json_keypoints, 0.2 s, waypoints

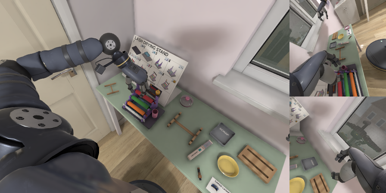R 468 -269 288, 33 8 -94, 91 25 33, 40, tips 15 19 125, 23 74 126, 6 74 126, -10 40 66, -21 39 60. L 415 277 255, 0 2 -100, -19 98 2, 30, tips 15 -24 125, 23 -69 125, 7 -69 125, -10 -41 66, -21 -39 59. Base. Head 33 51. Camera 113 41 703, 52 34 -78, 54 -84 0
{"right": {"points": [428.7, -278.8, 401.4, 440.4, -276.8, 278.2, 495.1, -261.8, 298.4], "thumb": [15.1, 18.7, 124.7], "index": [23.3, 73.6, 125.8], "middle": [6.4, 74.0, 125.6], "ring": [-9.6, 40.4, 65.6], "little": [-20.9, 38.9, 59.7]}, "left": {"points": [415.1, 274.7, 374.9, 410.4, 302.0, 255.5, 420.0, 252.8, 254.4], "thumb": [14.9, -24.0, 124.6], "index": [23.4, -68.8, 125.3], "middle": [6.7, -69.5, 125.4], "ring": [-9.8, -40.7, 65.8], "little": [-21.1, -39.4, 59.5]}, "base": [0.0, 0.0, 0.000], "head": [0.575, 0.898]}

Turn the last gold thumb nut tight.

{"right": {"points": [429.4, -278.9, 401.1, 441.1, -276.9, 277.9, 495.8, -262.0, 298.1], "thumb": [14.9, 18.8, 124.7], "index": [23.3, 73.8, 125.8], "middle": [6.9, 73.3, 125.3], "ring": [-9.6, 40.4, 65.1], "little": [-20.7, 38.9, 59.7]}, "left": {"points": [413.6, 275.9, 375.6, 408.4, 303.0, 256.2, 417.9, 254.0, 255.1], "thumb": [15.1, -24.1, 124.6], "index": [23.4, -69.4, 124.7], "middle": [6.7, -69.3, 125.3], "ring": [-9.8, -40.7, 65.4], "little": [-20.8, -39.5, 59.6]}, "base": [-0.1, 0.0, 0.000], "head": [0.572, 0.899]}
